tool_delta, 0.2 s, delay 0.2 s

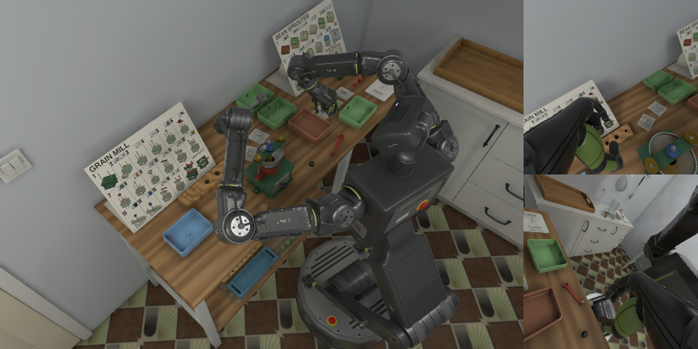R 216 1036 1034, 0 100 -1, 98 -1 -18, 33, tips 15 22 125, 24 71 126, 6 71 126, -10 40 66, -21 39 59. L -94 969 874, 20 96 17, 68 -1 -74, 23, tips 16 -21 107, 17 -73 107, 7 -43 74, -10 -40 66, -21 -39 60. Base. Camera 1287, -1 81 59, 100 1 0

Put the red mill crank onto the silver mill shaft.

R500501500500500500499t500500499i500500500m500500500r500500500l500500500 L501501500500500500501t500501500i500500500m500500500r500500500l500500500 B513499394
